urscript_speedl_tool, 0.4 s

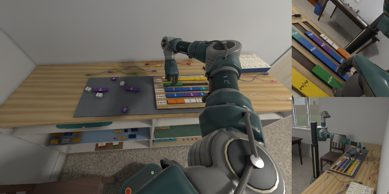R 166 485 503, 2 100 -6, 15 -6 -99, 34, tips 15 23 124, 24 71 125, 7 72 125, -10 40 66, -21 39 59. Base. Head -32 52. Camera 544, 0 79 61, 100 0 0

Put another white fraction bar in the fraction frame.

speedl(in_tool([-0.234, -0.058, -0.014, 0.03, 0.07, -1.52]), a=5)
rq_move(161)
set_thumb([0.000, 0.000, 0.000])
set_index([0.000, 0.000, 0.000])
set_middle([0.000, 0.000, 0.000])
set_ring([0.000, 0.000, 0.000])
set_little([0.000, 0.000, 0.000])
set_base([0.000, 0.000, 0.000])
set_head([0.00, 0.00])
